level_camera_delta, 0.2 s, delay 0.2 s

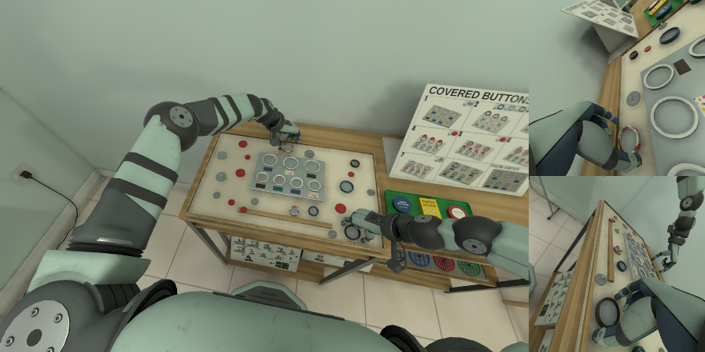R 258 599 194, 0 100 -1, -70 1 72, 37, tips 13 6 105, 13 73 106, 5 37 63, -9 34 55. L 87 581 513, 1 100 -1, -91 0 -41, 37, tips 13 -6 105, 13 -73 106, 5 -37 62, -8 -34 55. Base. Head 10 57. Camera 623, 0 84 54, 100 0 0

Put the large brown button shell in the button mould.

R499501500500500500495t500503500i500495500m500500500r500500501 L500500500500500500499t500500500i500500500m500501500r500500500 B500500500
